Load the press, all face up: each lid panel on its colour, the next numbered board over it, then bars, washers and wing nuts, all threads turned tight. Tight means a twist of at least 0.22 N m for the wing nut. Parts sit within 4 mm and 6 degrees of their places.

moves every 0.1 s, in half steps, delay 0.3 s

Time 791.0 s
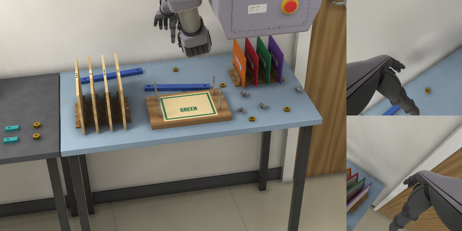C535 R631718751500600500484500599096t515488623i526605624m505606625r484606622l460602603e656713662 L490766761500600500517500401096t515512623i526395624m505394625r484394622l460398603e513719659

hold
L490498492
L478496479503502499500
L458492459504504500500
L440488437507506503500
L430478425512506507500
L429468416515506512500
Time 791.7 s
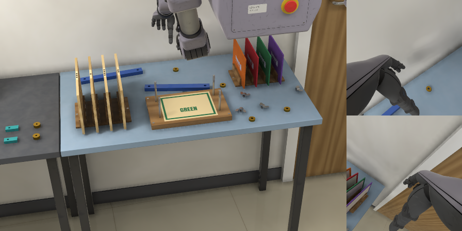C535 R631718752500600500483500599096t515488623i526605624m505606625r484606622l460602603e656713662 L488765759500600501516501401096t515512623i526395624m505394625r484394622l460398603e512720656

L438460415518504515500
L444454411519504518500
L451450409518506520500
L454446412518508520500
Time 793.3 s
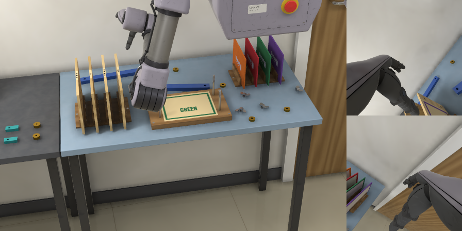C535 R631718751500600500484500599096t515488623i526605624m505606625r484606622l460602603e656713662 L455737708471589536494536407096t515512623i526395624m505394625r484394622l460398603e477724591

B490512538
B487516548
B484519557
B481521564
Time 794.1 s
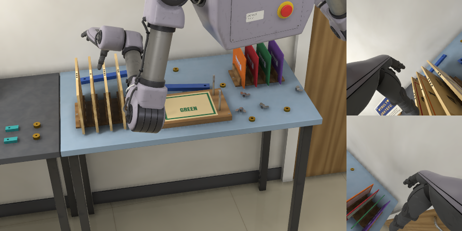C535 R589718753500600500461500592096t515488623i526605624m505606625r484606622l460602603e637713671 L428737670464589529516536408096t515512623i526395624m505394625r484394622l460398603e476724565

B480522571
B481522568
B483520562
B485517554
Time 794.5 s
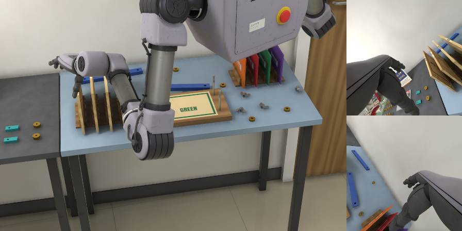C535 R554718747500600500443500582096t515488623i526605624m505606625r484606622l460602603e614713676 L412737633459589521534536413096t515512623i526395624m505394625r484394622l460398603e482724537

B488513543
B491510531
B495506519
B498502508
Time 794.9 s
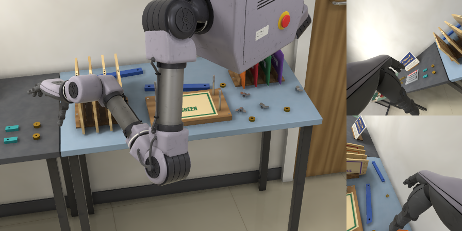C535 R521718734500600500429500570096t515488623i526605624m505606625r484606622l460602603e594713677 L404737596455589513550536421096t515512623i526395624m505394625r484394622l460398603e491724514

hold
hold
hold
hold
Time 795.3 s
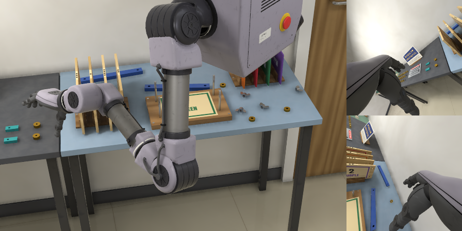C535 R511718729500600500424500565096t515488623i526605624m505606625r484606622l460602603e588713676 L403737582454589509555536425096t515512623i526395624m505394625r484394622l460398603e496724507

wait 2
Rr500499500
Rr502480500l502492504
Rr504448487l508464505
Rr505438457l512440485
Rr503458447l510446458
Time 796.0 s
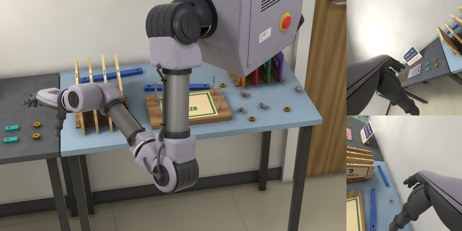C535 R511718729500600500424500565096t515488623i526605624m505606625r484606622l460602603e588713676 L404737583455589509555536425096t515512623i526395624m505394625r484394622l460398603e496724508

Rr501485462l505472455
Rr500499483
Rl500501490
R503502501500502500500t500501501i500499501m500498500r500500497l500501495
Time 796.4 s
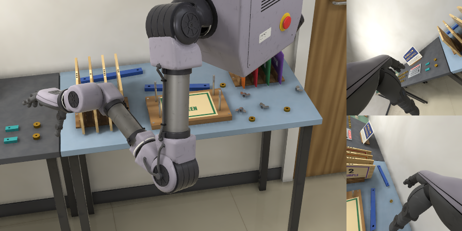C535 R511718729500600500424500565096t515488623i526605624m505606625r489541584l473542590e588713676 L404737583455589509555536425096t515512623i526395624m505394625r484394622l460398603e496724508

R513510506499512498500t500505501i500495501m500495500
R529520511496528498500t500508501i499492501m500492500
R550534520496548498500t500510501i499491500m500490500
R569546528495564496500t500510501i500494499m500489500
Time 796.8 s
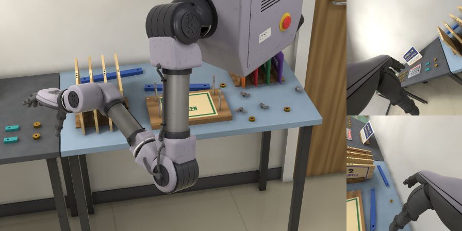C535 R511718729500600500425500566096t515488623i526605625m505606625r489540567l473537561e588713676 L404737583455589509555536425096t515512623i526395624m505394625r484394622l460398603e496724508

R581554530494572497500t500511500m500489500
R586556529495576496500t500511500i500496499m500489500
R588558528497576495500t500511500i499493500m500489500
R586558525498576497500t500511500i499491500m500489500
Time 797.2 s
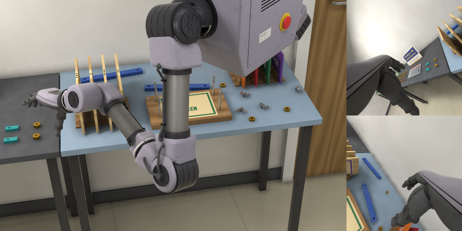C535 R522725733502600496451504587079t515499624i525592627m505595625r489540566l473537559e594713673 L404737583455589509555536425096t515512623i526395624m505394625r484394622l460398603e496724508

R590560525501580497500t500511500i499490500m500489500
R592560524501578497500t500510500i499490500m500489500
R589562518501576495500t500509500i499490500m500489500
R592562516501580495500t500509500i499489500m500489500
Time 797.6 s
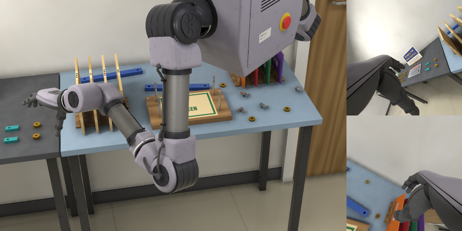C535 R541738739500600492507508599056t515512625i524585626m505581625r489540566l473537559e602712670 L404737583455589509555536425096t515512623i526395624m505394625r484394622l460398603e496724508

R588560512504578495500t500509500i499489500m500495500
R588558512504576495500t500504500i499493500m500496500
R584558510505574497500t500504500i499494500
R580554507507570496500t500504499i500496499m500496499r500500499
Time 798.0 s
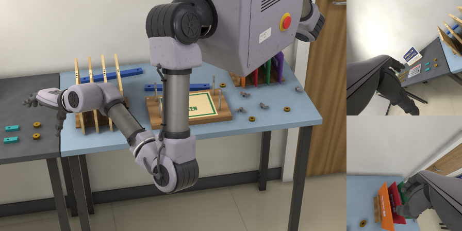C535 R561751744498600493562506578031t515524625i523573626m505567625r489540566l473537559e604712669 L404737583455589509555536425096t515512623i526395624m505394625r484394622l460398603e496724508

R562540504504554495500t500501500m500499500r500501500
R540526502502536496500t500501500i500499500
R519512501503518498500
R504504500
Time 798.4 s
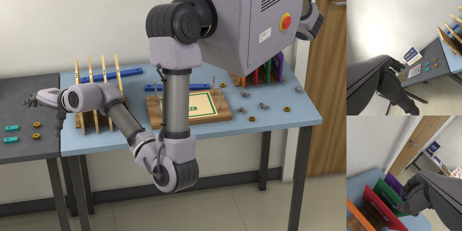C535 R580764746498600498594502533018t515530625i522564626m505563625r489540566l473537559e603711670 L404737583455589509555536425096t515512623i526395624m505394625r484394622l460398603e496724508

Rr500499500
hold
R498500501
R495506507
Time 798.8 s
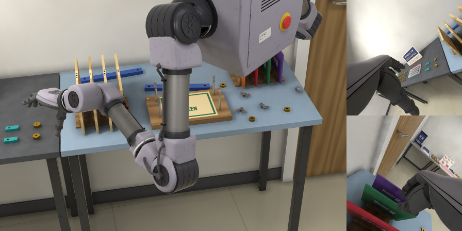C535 R585768746500600501599500516017t515531625i522563626m505563625r489541566l473537559e602711671 L404737583455589509555536425096t515512623i526395624m505394625r484394622l460398603e496724508

R491514512497500499500
R487524517
R486534520t500502500i500497500m500498500
R491536512t500506500i499494500m500495500
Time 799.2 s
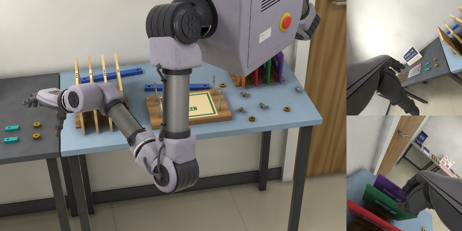C535 R585769747500600500599500517017t515531625i522563626m505563625r489540566l473537559e600712671 L404737583455589509555536425096t515512623i526395624m505394625r484394622l460398603e496724508

R496530505i499493500m500495500
R500520500t500505500i499493500m500495500
R500512500t500505500i499493500m500495500
R500504500t500505500m500495500
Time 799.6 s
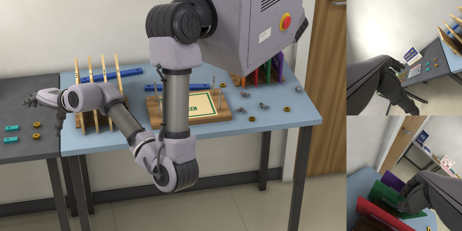C535 R582775751500600499599500516010t515534625i521559626m505559626r489540566l473537559e591715672 L404737583454589509555536425096t515512623i526395624m505394625r484394622l460398603e496724508

Rt500500499i500497499m500494500
Rt501510496i499492497m500496498r500500499
Rt502520492i499488495m500493495r500500497l500500498
Rt503527488i499486494m500492493
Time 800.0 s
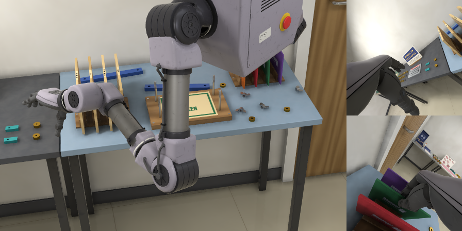C535 R582778751500600499599500517002t515537625i521554627m505554626r489540566l473537559e589715672 L404737583455589509555536425096t515512623i526395624m505394625r484394622l460398603e496724508

Rt503526489r500500497l500500497
R500496500m500491495r500500497
R500488500i499485494r500500497l500500498
R500472500r500500497l500500498
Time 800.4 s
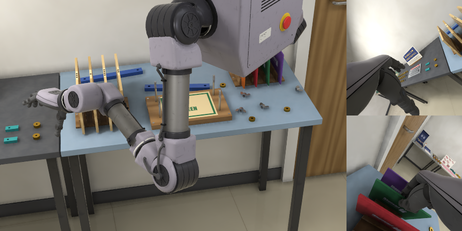C535 R582778750500600499599500517000t515538624i521553626m505553624r489540564l473537558e589715672 L404737583455589509555536425096t515512623i526395624m505394625r484394622l460398603e496724508

R500458500
R501458502t504524490r500501497l500500498
R501468502
R500482500r500501498l500501498
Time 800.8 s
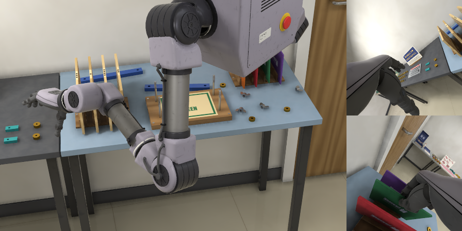C535 R582773750500600499599500517000t515539624i521553626m505553624r489540560l473537555e591715672 L404737583455589509555536425096t515512623i526395624m505394625r484394622l460398603e496724508

hold
Rr500501499
Rl500501499
R498496501500498500500
